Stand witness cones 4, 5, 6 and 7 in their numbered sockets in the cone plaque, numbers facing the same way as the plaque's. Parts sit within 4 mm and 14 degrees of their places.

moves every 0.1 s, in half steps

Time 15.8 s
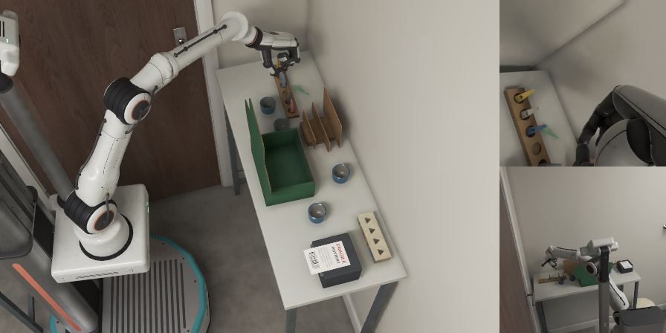C556 R516849571527593474578494562000t524556654i526574657m509562597r485559586l469557578e408780484

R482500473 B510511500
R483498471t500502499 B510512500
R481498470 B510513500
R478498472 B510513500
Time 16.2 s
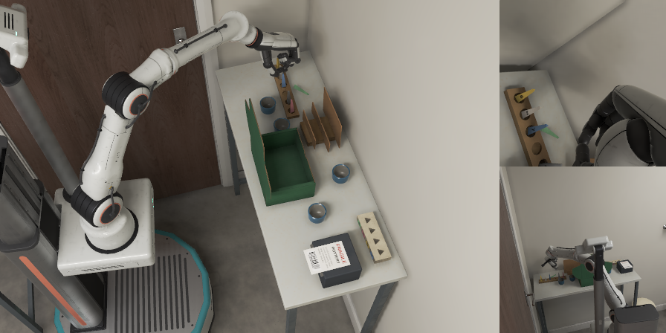C556 R516849571527593474578494562000t524556654i526574657m509562597r485559586l469557578e408775485

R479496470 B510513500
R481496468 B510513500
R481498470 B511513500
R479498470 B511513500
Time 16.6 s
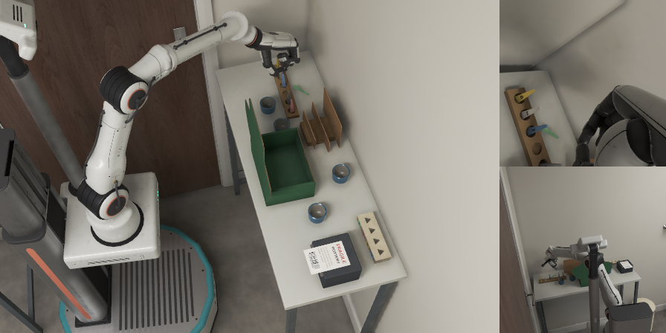C556 R516849571527593474578494562000t524556654i526574657m509562597r485559586l469557578e408771486

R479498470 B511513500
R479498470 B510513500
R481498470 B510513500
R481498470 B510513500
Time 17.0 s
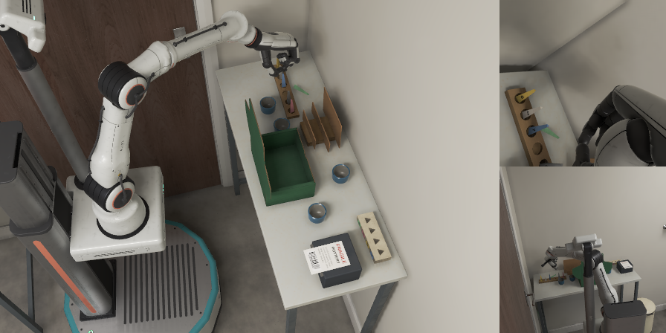C556 R516849571527593474578494562000t524556654i526574657m509562597r485559586l469557578e407768487

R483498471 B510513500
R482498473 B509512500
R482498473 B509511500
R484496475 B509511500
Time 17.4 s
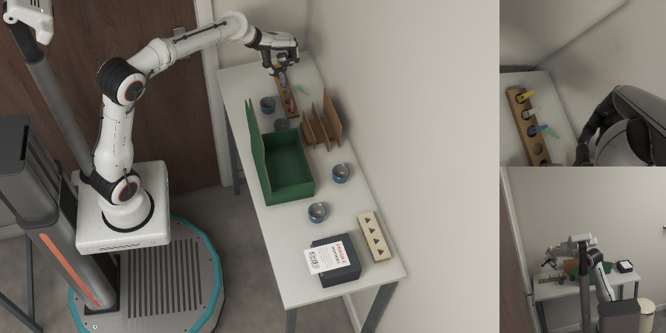C556 R516849571527593474578494562000t524556654i526574657m509562597r485559586l469557578e407765488

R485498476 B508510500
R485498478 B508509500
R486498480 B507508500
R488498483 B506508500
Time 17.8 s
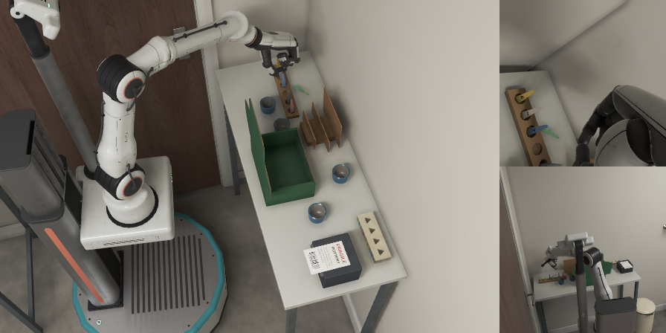C556 R516849571527593474578494562000t524556654i526574657m509562597r485559586l469557578e407764489

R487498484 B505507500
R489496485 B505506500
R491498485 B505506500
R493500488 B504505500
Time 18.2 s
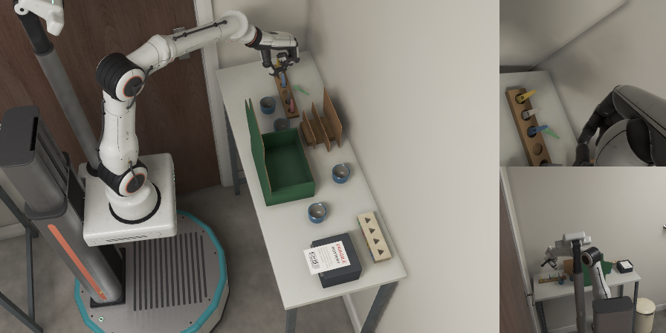C556 R516849571527593474578495562000t524556654i526574657m509562597r485559586l469557578e407763490

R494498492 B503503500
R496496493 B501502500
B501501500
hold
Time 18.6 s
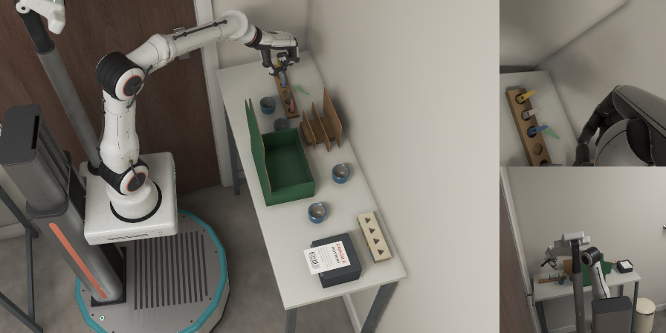C556 R516848571527593474578495562000t524556654i526574657m509562597r485559586l469557578e407763490

R499500498
hold
Rt500501499
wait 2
Rt500501500i500500501
Rt500494507i497513512
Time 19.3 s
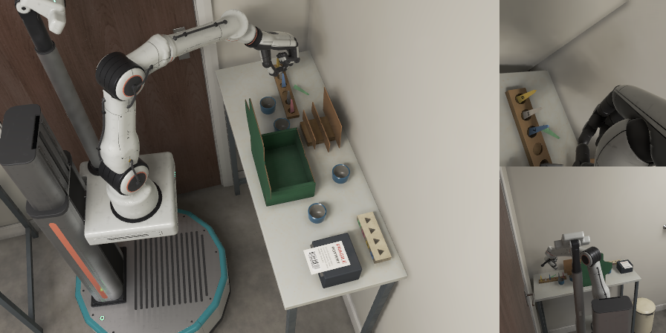C556 R516849571527593474578495562000t524556654i526575658m509562597r485559586l469557578e407763490

Rt498469521i494540522m500500503r500500501l501500501
Rt496446523i494558519m500498505r500500503l501500502
Rt497444513i497558504m500499507r500501504
Rt500463501i501534496m500500505r500500503l500500502
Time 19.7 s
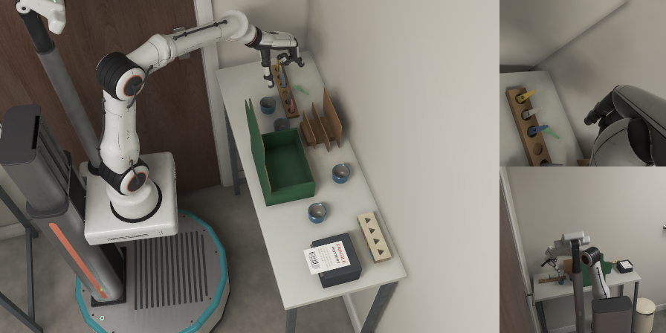C556 R516849571527593474578495562082t521498678i520641678m509561603r486559590l470557580e407763490

Rt501480496r500500503l500500502
Rl500500502
Rr500499502l500500502
R500498498500502500500t499507501i500496501r500498502l501499503
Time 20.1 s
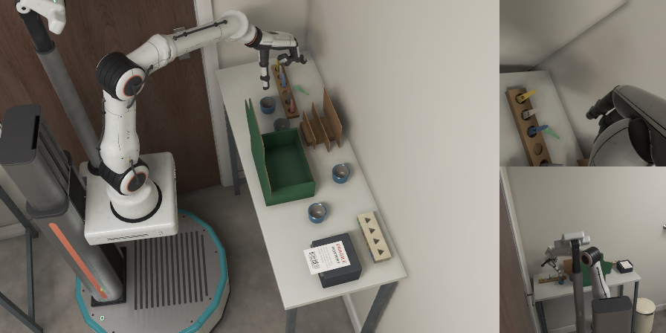C556 R516849571527593474578495562099t522485675i521649676m509562605r486558592l469557583e407763490

R505500497502508500500t500514501i500490502r500499502l501499502
R509502496501516502500t500516501i500489502
R516504496501524504500t500512500i500488501
R519506497503530505500t500512500i500488500
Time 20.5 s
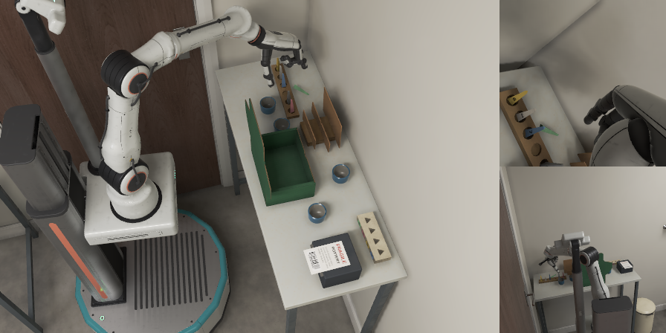C556 R519850571520594472586496550073t522503677i521633679m509562605r486557594l470556585e409764493

R521508497503534503500t500513500i500490500
R521508497503536503500t500514500i500490500
R519508497504536501500t500511500i500489500
R519508497504536499500t500503500i500490500
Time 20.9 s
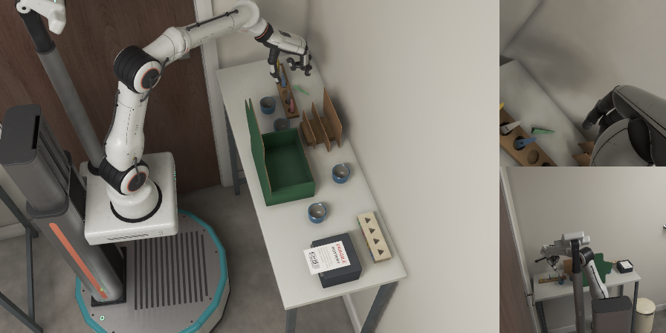C556 R523852570510595471597497525050t522519677i521619678m509562605r486557594l470556585e416767500

R519506499504536499500t500502500i500491500
R519506499504536499500t500502500i500496500
R518508501504536499500t500502500i500498500
R518508501505536497500t500512499i501488499m500500497r500500497l501500498
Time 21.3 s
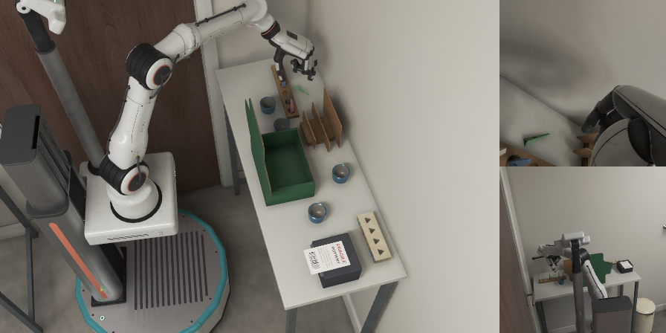C556 R527854571503597474600497497045t522521677i521613678m509562605r486557594l470556585e422772507

R518508502505536497500t500501500i500498500m499500500r500499500l501500500
R516508502505536495500t500498500i500502500r500500501
R516508504505536495500m500500502l500500501
R516510504505536495500
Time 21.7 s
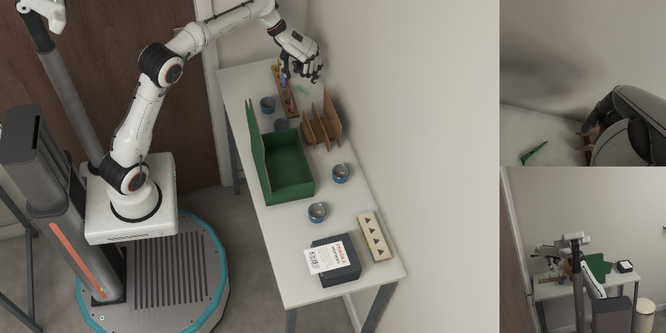C556 R530856572499598479595495470045t522521677i522612678m509562605r486557594l470556585e428778514

R517512506505534495500
R515514508505534495500
R512516509505534495500
R511522513507536498500
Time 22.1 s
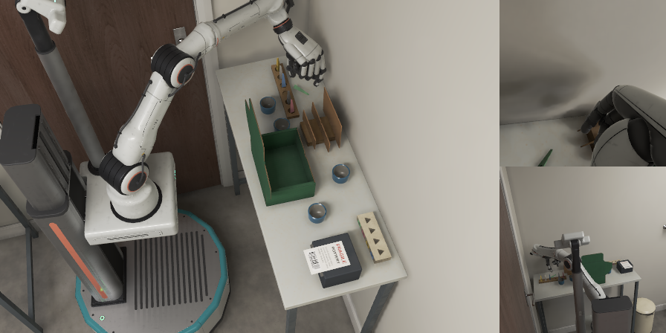C556 R534860575497599484583494445045t522521677i522612678m509562605r486557594l470556585e434787521

R505530520506532501500
R500538523503526505500
R497542522498512510500
R496540517495498513500
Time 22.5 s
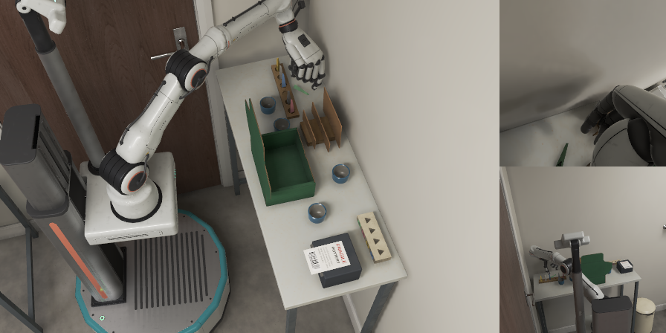C556 R534869580490598486574498433045t522521677i522612678m509562605r486557594l470556585e442800529

R498530510493492511500
R500516502494492507500
R498504500
hold
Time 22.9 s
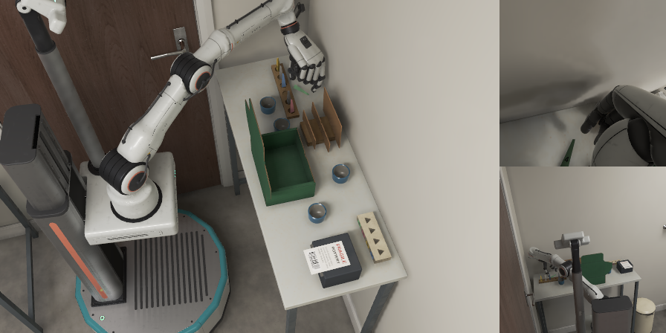C556 R533872581486597482577499436045t522521677i522612678m509562605r486557594l470556585e444807532

hold
R499498498
R499502496
R496510493500498500500
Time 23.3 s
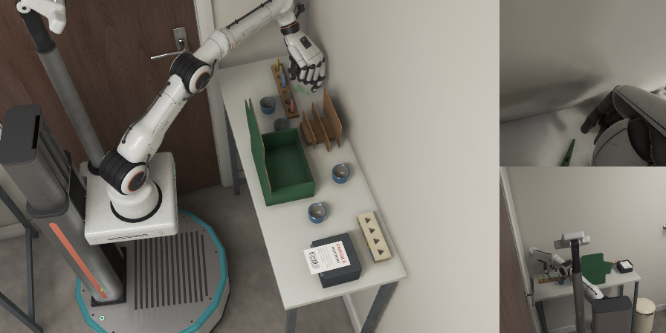C556 R533873581486597482577499437045t522521677i522612678m509562605r486557594l470556585e444806532

R494516490
R496518493
R499516496500498498500
R499514498
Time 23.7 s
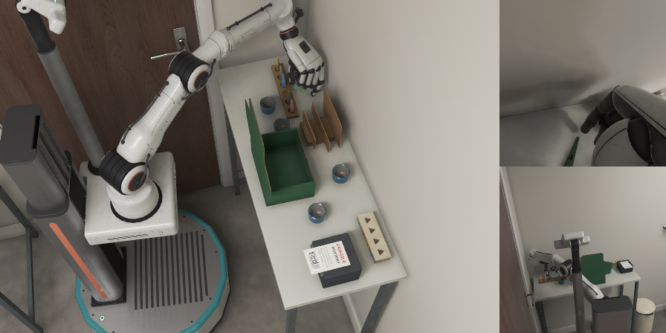C556 R533877580487597481578499438045t522521677i522612678m509562605r486557594l470556585e443804531

R496508499
R497504497
hold
R499502498
Rt500506500i500495500
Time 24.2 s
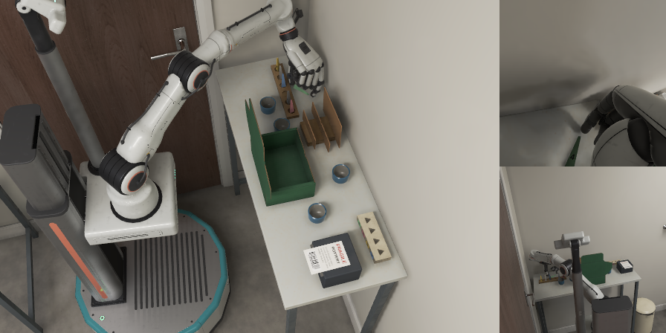C556 R533878580487597482578499438044t522521676i522612678m509562605r486557594l470556585e443804531

Rt500507500
Ri500495500
Ri500494500
Rt501505500
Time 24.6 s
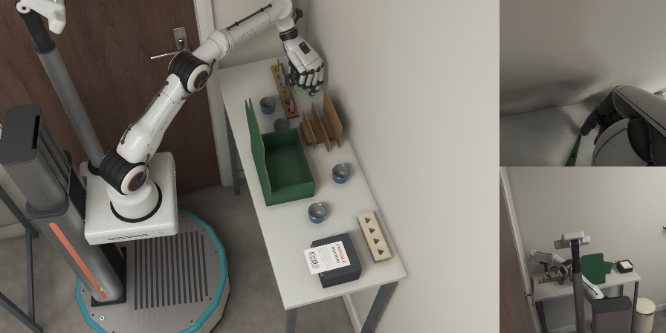C556 R533878580487597482578499438037t521526676i521606678m509562605r486557594l470556585e443804531

Ri500494500
Rt501501500i500498500
Rt501504499i500495499m500500499r500500498l501500499
Rt501506499i501493498m500499495r500500496l501500496
Rr500500496
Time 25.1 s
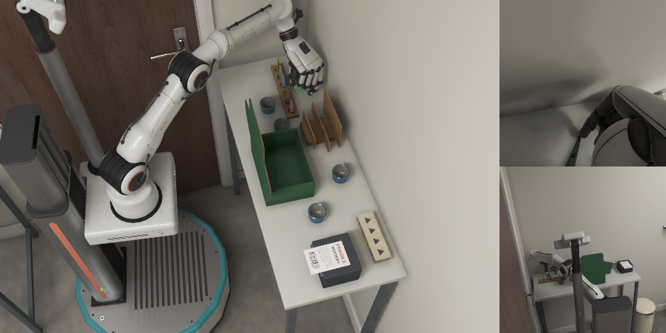C556 R533878580487597482578499438032t521527676i522600677m509561602r486557591l470556582e443804531

R499500498t501507500m500500495r500500496l501501496
R499494498i500497500m500500495r500500496l501501496
R499488496r500500496
R499480498i500494499m500500496r500501496l500501497
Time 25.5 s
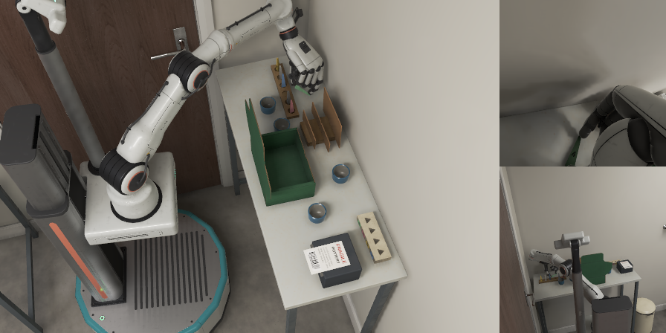C556 R533876580487597482578499438030t521530677i522601678m509561596r486557586l470557578e443804531

R497476497i500493499m500501496r500501496l500501497
R497476497
R499482498t500505499i501493499m500501497r499501498l500501498
R499490498
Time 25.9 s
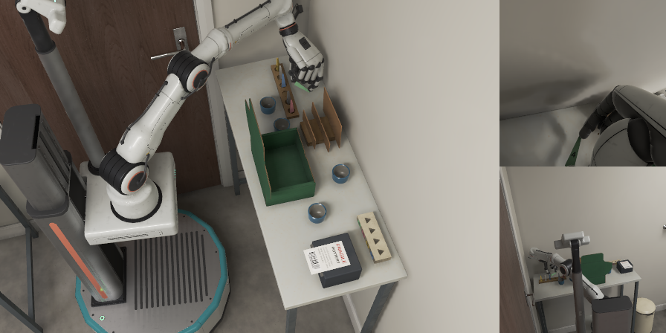C556 R533872580487597482578499438031t521529677i521600678m509562592r486558583l469558575e443803531

R499496498m500501499r499502498
hold
hold
R499486498502504500500
R497472497504508499500
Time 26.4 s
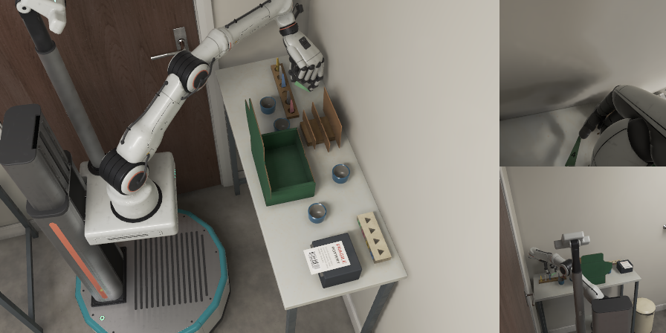C556 R533871580487598482578499437031t521529677i522600678m509563591r485559582l469559574e443804531

R493464496509514496500
R489464495512522495500
R485462492514530495500
R480460489514532495500t499506499r500501500
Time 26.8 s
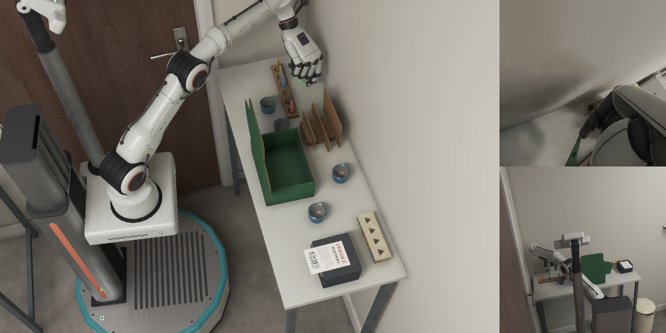C556 R531864580488599492567502426031t521529677i522600678m509563591r485559582l469559574e442801529

R471460482511534497500
R464460479511534499500
R456464479510534501500
R450470477509534504500
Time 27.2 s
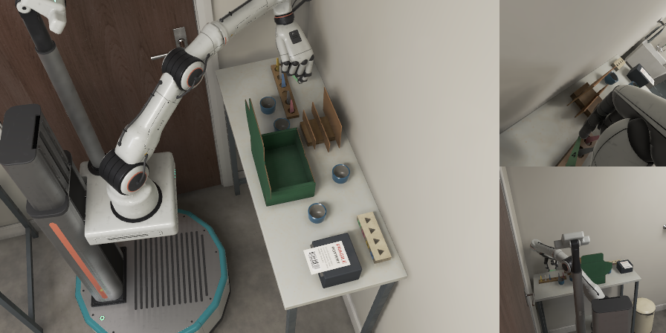C556 R524856577491599505546508412031t520529676i522600678m509563591r486560582l469559574e440794525

R445482480507534506500
R445490482506536508500
R446498484506536508500
R448502485508534508500
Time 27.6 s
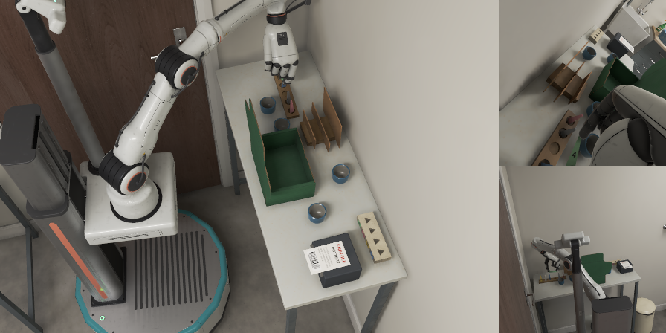C556 R513854574490599514520516403031t520529676i522600678m509563591r486560582l469559574e436788521

R448506487508534508500
R450508487506534508500
R450510487504534509500
R452510488504534509500
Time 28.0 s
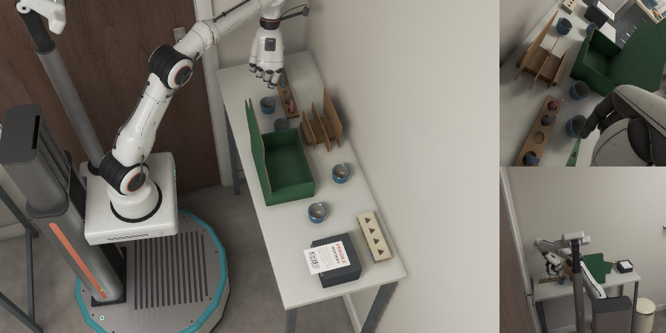C556 R503855573490597522495521402031t520529676i522600678m509563591r486560582l469559574e433783517

R452510488504536509500
R453510488504536509500
R453512490502536509500
R455512491502534509500
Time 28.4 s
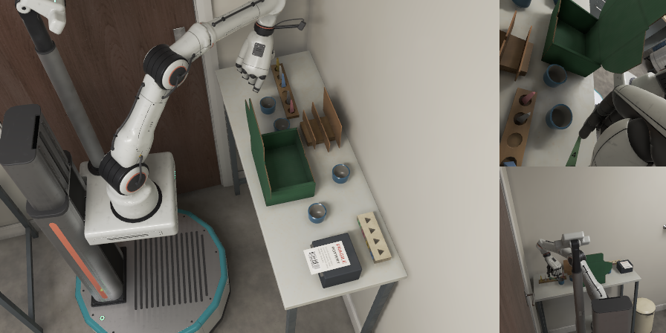C556 R494857571491596527471523407031t520529676i522600678m509563591r486560582l469559574e431779513

R455510491499534510500
R455510489499534510500
R457512489499534510500
R458512487498536510500
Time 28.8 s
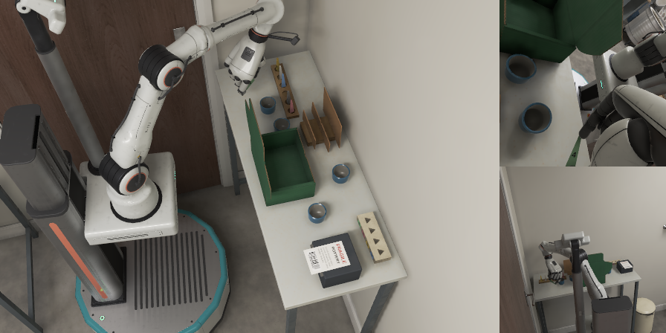C556 R484861570493595529443520420031t520529676i522600678m509563591r486560582l469559574e429776510

R460512488496536509500
R459512490496534509500
R459512490496532509500
R460514488495534511500
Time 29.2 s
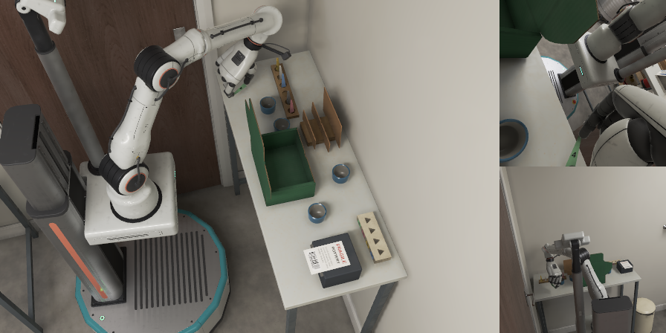C556 R476864568495596527423514438031t520529676i522600678m509563591r486560582l469559574e426774506

R462516488495534511500
R464518487493532511500
R466518487493528511500
R470520488494526509500
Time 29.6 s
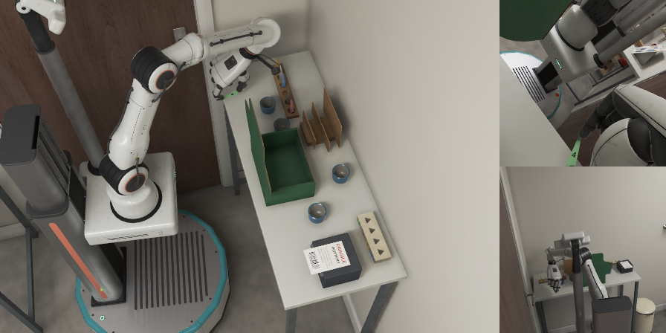C556 R468868565494597523409505458031t520529676i522600678m509563591r486560582l469559574e425772504

R477520492496518507500
R485518494499512506500
R493510496499506504500
hold
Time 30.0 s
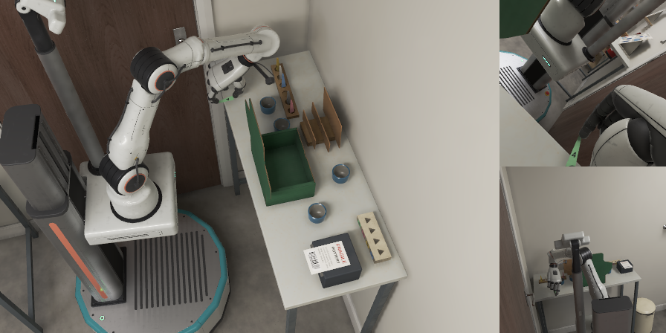C556 R464872564493597521405500468031t520529676i522600678m509563591r486560582l469559574e425772503

hold
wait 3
R499500498
hold
hold
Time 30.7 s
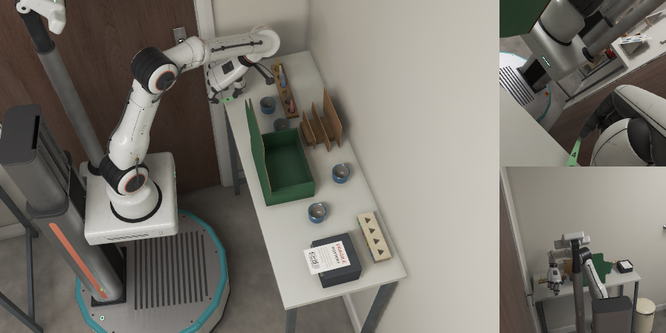C556 R464872564492597521405500467031t520529676i522600678m509563591r486560582l469559574e425772503

hold
R501508496
R501518496
R500520498
R499514498
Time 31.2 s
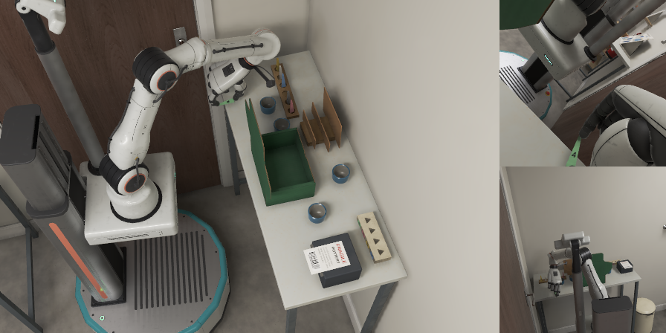C556 R465876564492597521405499467031t520529676i522600678m509563591r486560582l469559574e427773504

R499510498
R499508498
R499504498
R499500498
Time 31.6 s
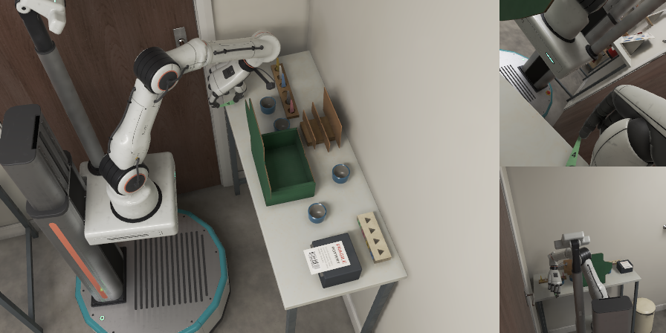C556 R465878564492597521405500467031t520529676i522600678m509563591r486560582l469559574e427773504

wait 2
Rt501503500i501495500m500500501
Ri501496500m500500502r500500501l501499501
Rt501502500i500497500m500499504r500499503l501499503
Rt501502500m500499504r500499504l501499504
Ri500498500m500499504r500499504
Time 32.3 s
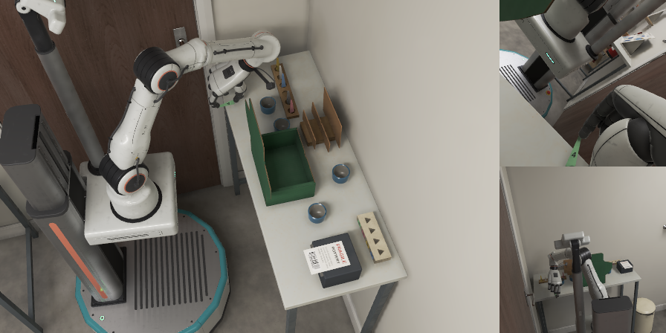C556 R465878564492597521405500467031t520529677i521600678m509562596r486559585l470557577e427773504

Ri500499500m500500504r500499503l500499503
Rt500501500m500500502
Rm500500499r500500499l500500499
Rt500499500i500501500m500500497r500501498
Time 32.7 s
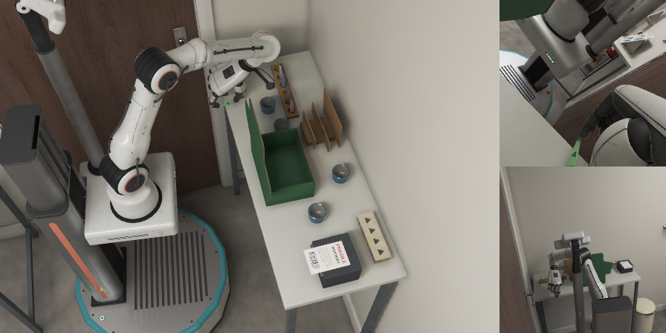C556 R465878564492597521405500467031t520529677i521600678m509562597r486558587l469557579e427773504

Rt500498500m500500498
Rt500497500i500502500
Rt500497500i500503500
Rt500494500i500507500m500500502r500500501l501500501
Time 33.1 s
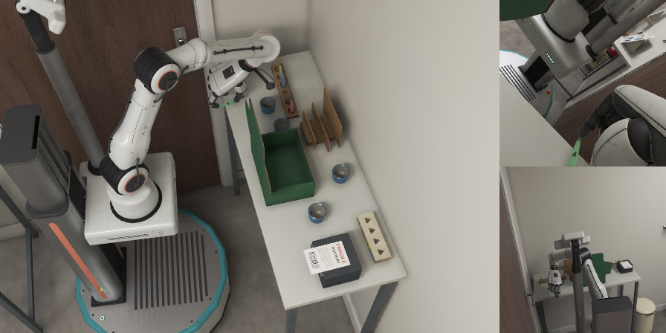C556 R465878564492597521405500467035t520526677i521603678m509562596r486559586l469557578e427773504

Rt501488500i500512500m500500505r500498504l501500502
Rt501489500i500511500m500500507r500498505l500500502
Rt501494500m500500506r500498504l500500502
Rt500499500r500500503l500500502
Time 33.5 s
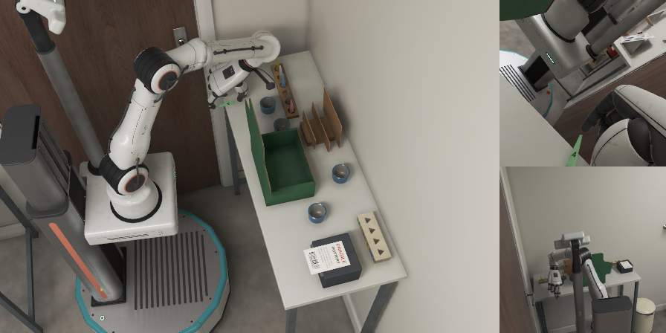C556 R465878564492597521405500467052t521515677i521615678m509562604r486557591l469557580e427773504

Rt500502500m500500502r500500503l500500502
R499496498l500500502
R499484498l501500502
R500470498
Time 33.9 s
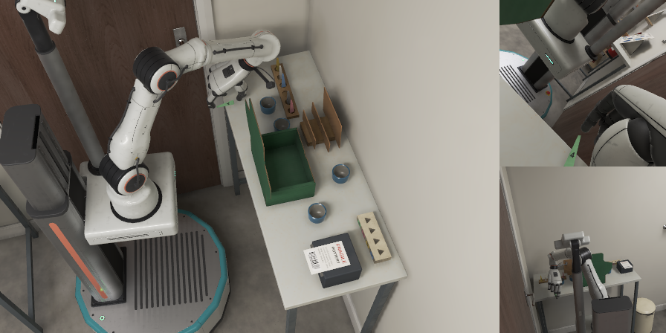C556 R465876564492597521405500467050t521517677i521615678m509562605r486557593l469557583e427773504

R500460498l501499501
R498452500l500499501
R498440500
R498426500
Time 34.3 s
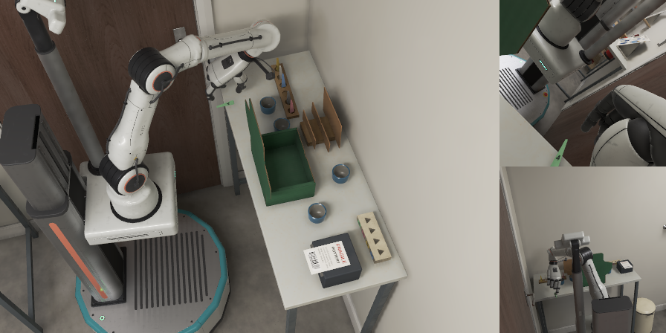C556 R465864564493597522405500467050t521517677i521615678m509562605r486557594l469556584e424771502

R499416498
R499412498
R500418500
R500434500
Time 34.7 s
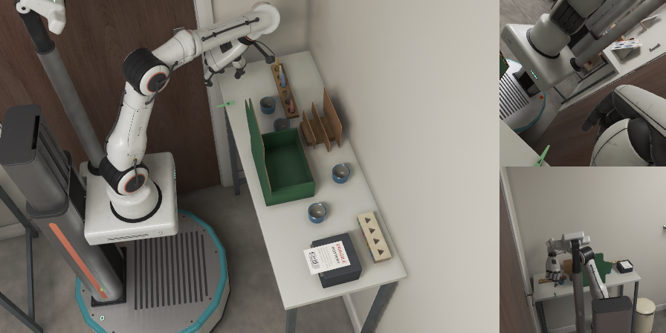C556 R465846564493597522405500467050t521517677i521615678m509562605r486557594l469556584e421769499

R498452500
R499466498
R499482498
hold
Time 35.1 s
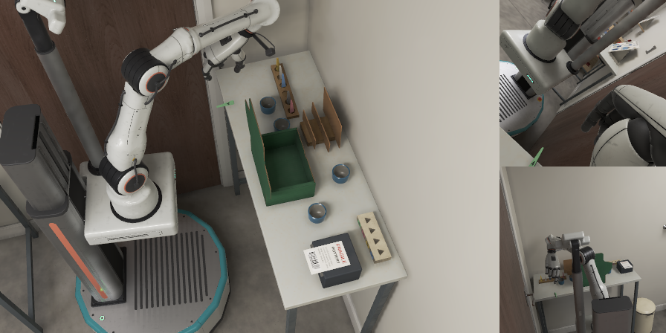C556 R465840564493597521405500467050t521517677i521615678m509562605r486557594l469556584e421768499

R498500500
hold
hold
B496493500
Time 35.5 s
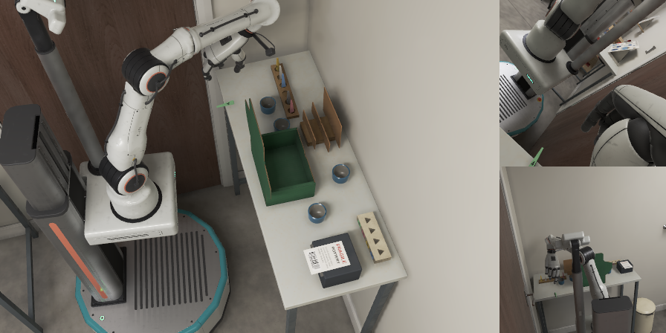C556 R465840564492597521405500467050t521517677i521615678m509562605r486557594l469556584e421769499

B490481500
B483468500
B477459500
B473452500
